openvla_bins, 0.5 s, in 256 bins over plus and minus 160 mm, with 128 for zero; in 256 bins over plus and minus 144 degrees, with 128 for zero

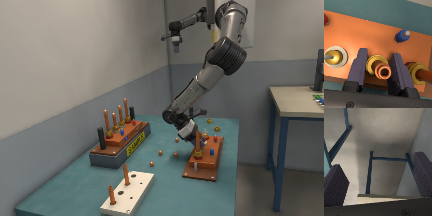R 110 -432 1689, 8 95 30, 7 -31 95, 94. L 165 149 958, 68 73 5, -27 31 -91, 31. Base. Camera 519, -8 -95 -30

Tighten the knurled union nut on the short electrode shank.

128 128 128 128 128 128 255 129 128 128 132 178 144 56 128 128 128
